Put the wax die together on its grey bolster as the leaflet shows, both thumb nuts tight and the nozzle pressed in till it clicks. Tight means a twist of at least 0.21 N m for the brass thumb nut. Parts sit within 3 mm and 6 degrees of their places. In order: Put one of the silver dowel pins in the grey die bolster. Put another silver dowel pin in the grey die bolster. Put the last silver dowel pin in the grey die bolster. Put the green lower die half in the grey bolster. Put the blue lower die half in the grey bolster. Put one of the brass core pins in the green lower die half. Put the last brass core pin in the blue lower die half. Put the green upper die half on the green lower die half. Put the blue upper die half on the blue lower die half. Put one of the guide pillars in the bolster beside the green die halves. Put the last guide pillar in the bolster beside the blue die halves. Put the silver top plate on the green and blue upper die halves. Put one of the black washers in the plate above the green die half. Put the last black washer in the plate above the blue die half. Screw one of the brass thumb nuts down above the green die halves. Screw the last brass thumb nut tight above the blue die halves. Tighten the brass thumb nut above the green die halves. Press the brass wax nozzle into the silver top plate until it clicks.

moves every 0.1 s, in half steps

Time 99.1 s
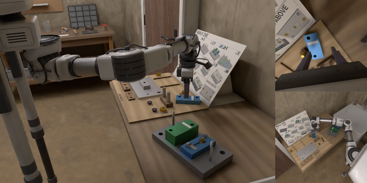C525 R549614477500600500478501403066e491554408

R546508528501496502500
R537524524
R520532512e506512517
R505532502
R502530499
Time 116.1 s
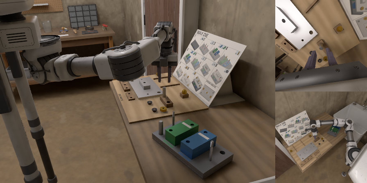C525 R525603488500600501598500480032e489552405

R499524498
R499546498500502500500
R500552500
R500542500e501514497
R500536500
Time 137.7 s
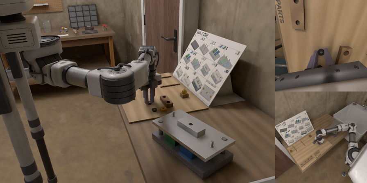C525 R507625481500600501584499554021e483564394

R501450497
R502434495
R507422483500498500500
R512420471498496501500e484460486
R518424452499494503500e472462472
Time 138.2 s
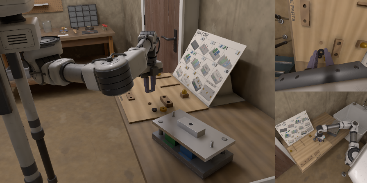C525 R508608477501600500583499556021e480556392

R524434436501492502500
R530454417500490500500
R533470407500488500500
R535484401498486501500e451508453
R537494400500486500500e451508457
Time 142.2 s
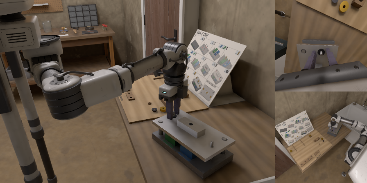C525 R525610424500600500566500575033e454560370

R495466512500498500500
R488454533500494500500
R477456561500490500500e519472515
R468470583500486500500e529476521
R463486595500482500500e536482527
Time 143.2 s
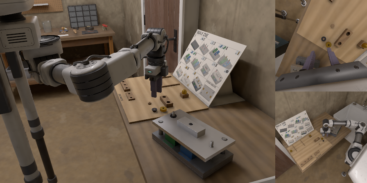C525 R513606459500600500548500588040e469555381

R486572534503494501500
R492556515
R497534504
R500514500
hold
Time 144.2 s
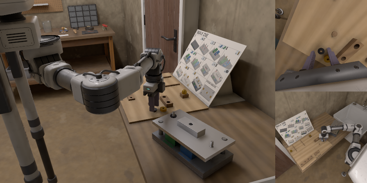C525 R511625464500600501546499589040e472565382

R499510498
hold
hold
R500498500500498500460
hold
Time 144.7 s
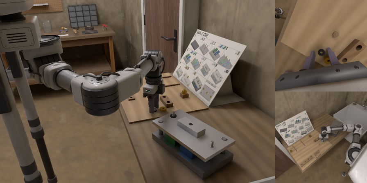C525 R511626463501600500545499589040e472566382

R500500500500500500500
hold
hold
hold
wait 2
R500486500e502486504
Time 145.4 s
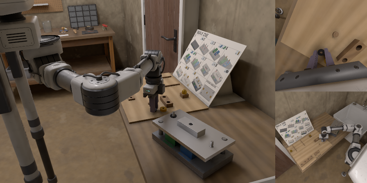C525 R511626463500600500545499589023e472566382

R502468499e498476501
R503444496e498470501
R504430494e495466498
R510414479
R518418464
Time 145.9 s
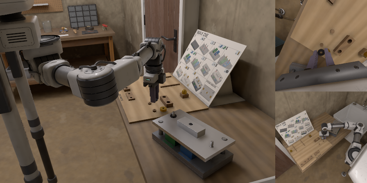C525 R512611462501600500545499589023e470558382

R527424443
R534440426e465476475
R540458412e461484473
R547476402e461494473
R548490397e464506473
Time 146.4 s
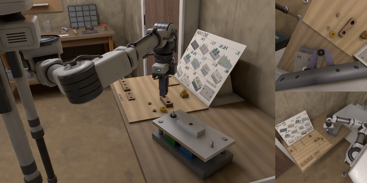C525 R521597442500600501545499589023e461553375

R549498394e469508478
R549500394e476508483
R547500395e483506489
R547500395e487504491
R549500394e490502494
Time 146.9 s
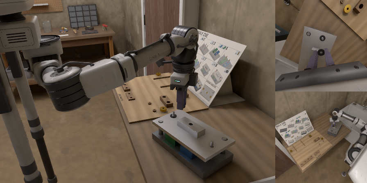C525 R532597414500600501545499589023e455555371

R549500394e499504498
R549500394e506498504
R547500398498500501500
R545498403
R536498425
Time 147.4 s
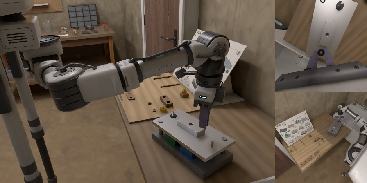C525 R544597387500600501545499589023e457556372

R525500451
R513500478
hold
hold
hold
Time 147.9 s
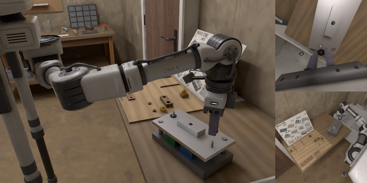C525 R547597381500600500545500589023e459556373

R500514500502502499500e494500496
R497530499
R497540499
R500538500
R500532500499500498500
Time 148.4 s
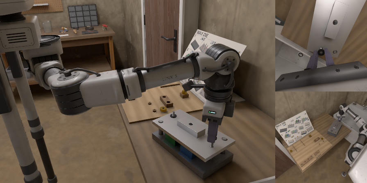C525 R547604381501600501546499589023e458559372

R499522498
R499512498
hold
hold
hold
R499506503
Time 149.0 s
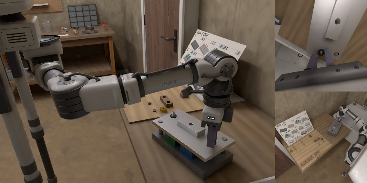C525 R547607380501600501546499589023e457561372

R501514502
R500518500
R500518500
hold
hold
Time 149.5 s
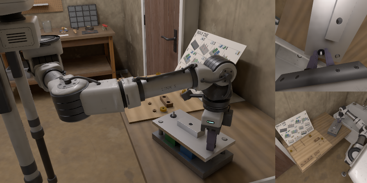C525 R547610381501600501546499589023e457563372

R500504500501500502514
R500504500501500502510
hold
hold
R498500496
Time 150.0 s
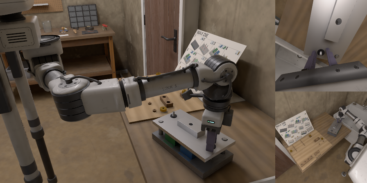C525 R547610381501600501546499589032e458563372

R499490498
R498474501
R495456521499494498500e496474500
R486448543499488498500e496466500
R476454568500482500500
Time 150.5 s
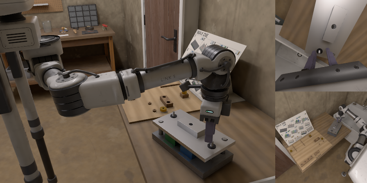C525 R545602385501600500542499591033e457558372

R472468586501476502500
R469484597501472502500e497494499
R467492602500472500513e504494503
R463496604500472500500e510498506
R464500606500470500500e513500509
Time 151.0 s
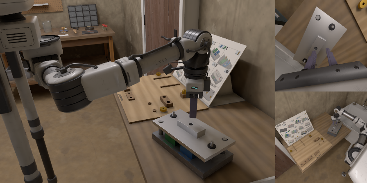C525 R538598409501600500520500598033e457556372

R464500606501470502500e520500512
R464500606501472502500e527500518
R465502608501472502500e531498522
R466504605500470500500e532498524
R465508603500472500500e537502528
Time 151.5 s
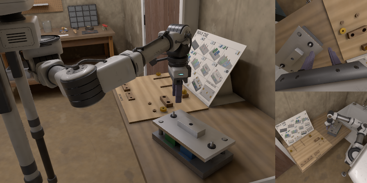C525 R529598437501600500494500600046e464556377

R466516600503472501500e537508528
R469530592503474501500
R471544584501476502500
R475562566500482500500
R484572548500488500500e520530517
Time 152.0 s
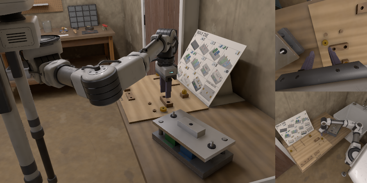C525 R522607460500600500472500596046e474560385

R490562525500492500500
R497544511
R499522503
hold
hold
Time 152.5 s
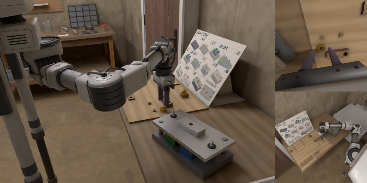C525 R521617463500600500469500595046e476565386

hold
R497522499
R497544499503500501500
R499550498
R500540500
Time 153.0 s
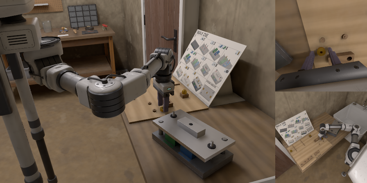C525 R521625463500600501469499595046e475569385

R500522500
hold
hold
R500500500500500500460
R500500500500500500460
R500500500500500500460
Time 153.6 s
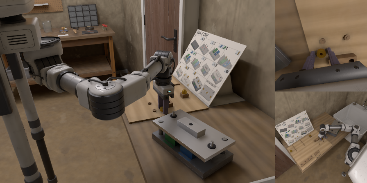C525 R521627463500600501469499595033e475571385

R500500500500500500460
hold
hold
hold
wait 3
R500484500
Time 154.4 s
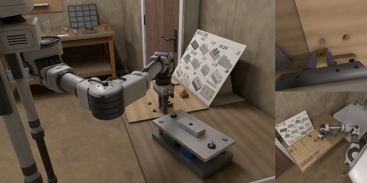C525 R520627463500600501469499595027e475571385

R500466500e504478503
R502442499
R502422495
R503408485e495454498
R504404473e487450493
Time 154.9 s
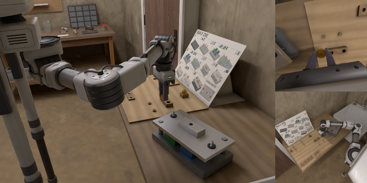C525 R521609461500600501469499595027e474563385

R508410453e476454483
R510422432e463464472
R513448410e454482463
R515472393498500501500e442478458
R516490386e436472458
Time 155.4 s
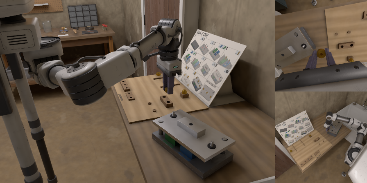C525 R524594440500600501469499595027e464554377

R516496391e441482463
R511500416e460500473
R508502444e477502485
R505500475e490500494
R503500492
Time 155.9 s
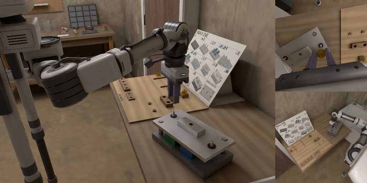C525 R525594424500600501469499595027e454553371

R500500500
hold
R500502500499498498500
R500518500499488498500
R497534499500476500500
R499544498500470500500
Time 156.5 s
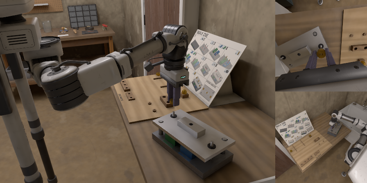C525 R525598424500600500461500592027e454555371

R499544498500472500500
R499536498499482498500
R500524500e496506497
R500510500
R500502500
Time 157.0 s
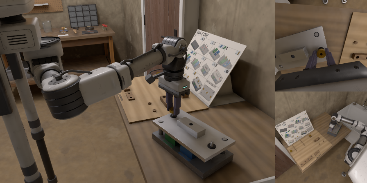C525 R525606423501600500449501586027e454559370

hold
hold
R500508500
R498516501
hold
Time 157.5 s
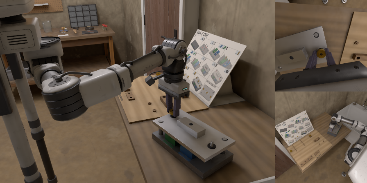C525 R525607423501600500449500586027e454560370

R500504500
hold
hold
R498504501501548502500
R498504501501598502500e497490499
R500504500502624499500
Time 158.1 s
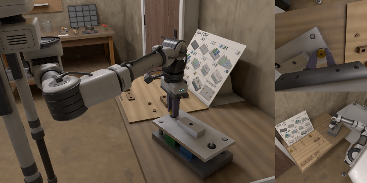C525 R525607424501600500479500598027e454560370

R499504498502626499500e496482500
R499504498503628501500
R499504498501628502500e496482500
R498504496501628502500e496478502
R498504496501628502500
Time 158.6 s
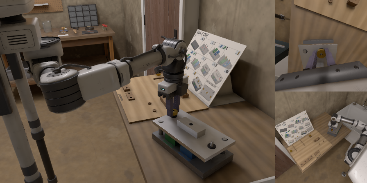C525 R525607424501600500579499562027e453555370

R497504495501628502500e496480502
R497504495501628502500
R496504493500628500500e491476500
R495504494500628500500e492472502
R495504494501626502500e492474502
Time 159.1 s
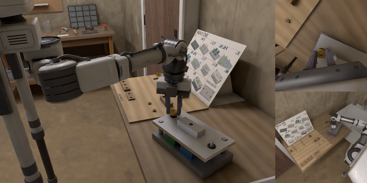C525 R526607424502600501590499456027e452549371

R493504495501626502500e493472504
R492504493501628502500e494472505
R493504495501628502500e494472505
R491504496502628504500e495470507
R491504496502628504500e495470507
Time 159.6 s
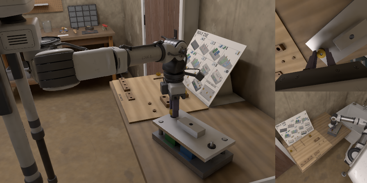C525 R526608424502600501499501400027e451542373

R491504496502628504500e497498499
R490504498502626504500
R490504498502626504500
R491504500504626503500e499504498
R493504499503628501500e496504497
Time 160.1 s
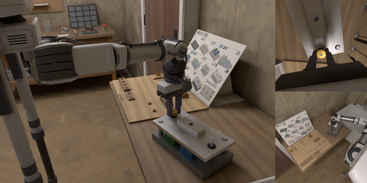C525 R526608423502600500410501457027e451540373

R493504499503628501500
R494504501503626501500e496472509
R494504501503618501500
R496502500503578501500
R496502500501532502500
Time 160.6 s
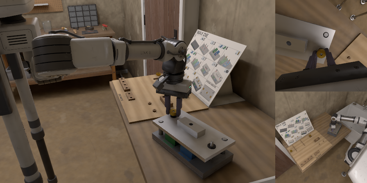C525 R525608423501600500415501552027e450536375

hold
hold
R496504500501500502515
R496504500501500502510
hold
R500500500
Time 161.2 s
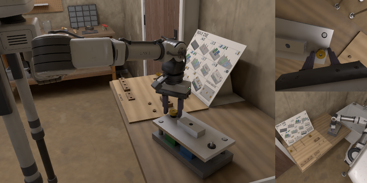C525 R525608423501600501416500554042e450536375

hold
hold
R500500500500492500500
R500500500500450500500e500510496
R500500500500406500500
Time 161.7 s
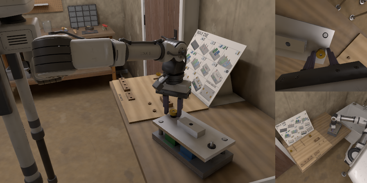C525 R525608423501600501409500542037e450537374

R500500500499380498500e503532489
R500500500499374498500
R500500500498374501500e505528493
R500500500498374501500
R500500500498374501500e504526494
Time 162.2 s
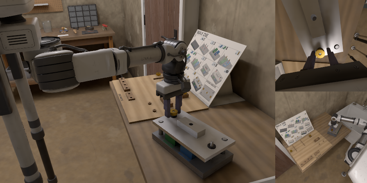C525 R525608423501600500421501439037e451545372

R500500500500374500500
R501500502500374500500e504526495
R501500502500374500500
R500500500498374501500e503520496
R500502500497374499500
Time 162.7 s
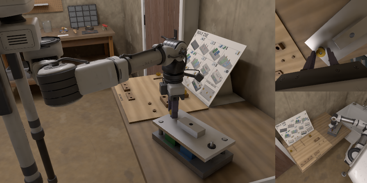C525 R525608423501600501521501402037e452552370

R500500500499374498500e504516500
R500500500500374500500
R499500498498376501500e504516500
R500500500498376501500
R500500500498374501500e504516500
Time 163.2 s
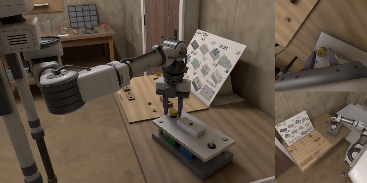C525 R525608423501600500597500476037e453557370

R500500500500374500500
R500500500500374500500e502516499
R500500500500374500500e503510501
R501500502499374498500
R500500500499374498500e503512501
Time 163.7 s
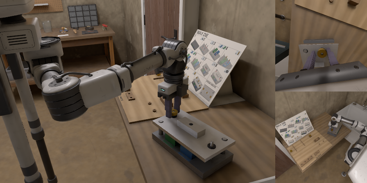C525 R525608423501600501563499578037e454561370

R500500500500374500500
R500500500498382501463e503508501
R500500500500424500500
R500500500500470500500
hold
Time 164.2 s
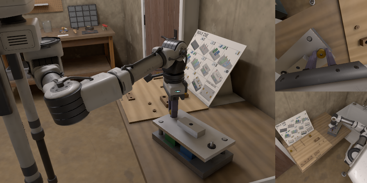C525 R525608424501600501489499599028e454564370

hold
hold
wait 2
R499500498500550500500
R499500498500600500500e497490499
R499500498500624500500
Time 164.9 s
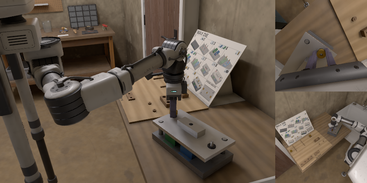C525 R525608424501600501522499598028e454563370

R501500497500626500500e498480501
R500500496500628500500
R498500496500628500500e495484498
R497500495500628500500e496480500
R497500495500628500500
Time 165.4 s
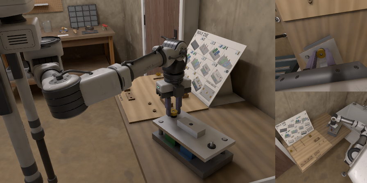C525 R526608424501600501594499534027e454559370

R495500496501628502500e496484500
R495500496501628502500
R495500494501628502500e493478499
R495500494501628502500e494474501
R493500495501628502500e495472503
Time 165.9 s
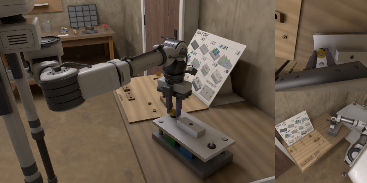C525 R526608424502600501563500422027e453554370

R493500495501628502500e494480501
R491500496501628502500e494480501
R491500496501628502500e495476503
R492500497502628504500e493470504
R492500497504628503500
